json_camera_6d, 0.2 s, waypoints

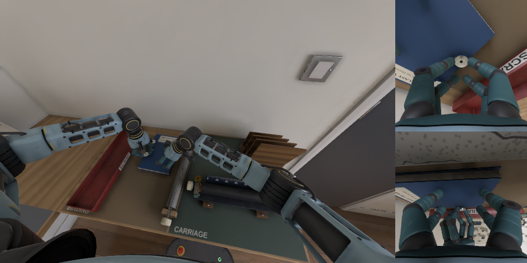R -151 120 627, -57 43 69, -26 71 -66, 61, tips 18 -38 130, 19 39 131, -19 38 131, -19 -38 131. L -257 94 660, -4 62 78, -88 35 -32, 19, tips 18 18 131, 19 -18 131, -19 -11 128, -19 11 128. Base. Camera 587, 0 -68 -74
{"right": {"position": [-0.151, 0.120, 0.627], "rotation": [0.777, 0.558, 0.292, -0.260, 0.708, -0.657], "gripper": 0.061, "thumb": [0.018, -0.038, 0.130], "index": [0.019, 0.039, 0.131], "middle": [-0.019, 0.038, 0.131], "ring": [-0.019, -0.038, 0.131]}, "left": {"position": [-0.257, 0.094, 0.660], "rotation": [0.473, 0.704, -0.530, -0.880, 0.349, -0.322], "gripper": 0.019, "thumb": [0.018, 0.018, 0.131], "index": [0.019, -0.018, 0.131], "middle": [-0.019, -0.011, 0.128], "ring": [-0.019, 0.011, 0.128]}, "base": [0.000, 0.000, 0.000]}

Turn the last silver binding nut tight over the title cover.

{"right": {"position": [-0.150, 0.126, 0.635], "rotation": [0.779, 0.555, 0.291, -0.262, 0.709, -0.655], "gripper": 0.068, "thumb": [0.019, -0.041, 0.131], "index": [0.019, 0.044, 0.131], "middle": [-0.019, 0.038, 0.131], "ring": [-0.019, -0.038, 0.131]}, "left": {"position": [-0.257, 0.094, 0.661], "rotation": [0.474, 0.703, -0.530, -0.880, 0.349, -0.323], "gripper": 0.003, "thumb": [0.018, -0.006, 0.118], "index": [0.019, 0.018, 0.109], "middle": [-0.019, 0.015, 0.112], "ring": [-0.019, -0.015, 0.112]}, "base": [0.000, 0.000, 0.000]}
